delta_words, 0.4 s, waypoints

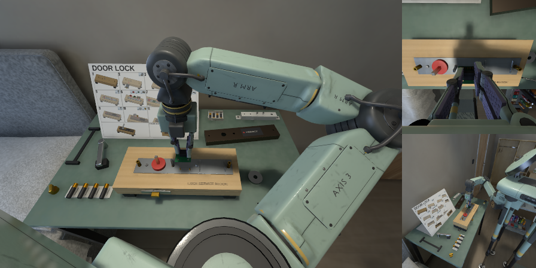R -51 371 278, 0 100 0, 100 0 -2, 21. Base. Head 22 48. Camera 537, 0 74 67, 100 0 0

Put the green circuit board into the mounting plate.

R right 2 down 33 near 1 tipaway 0 close 21 B500500500 E499500
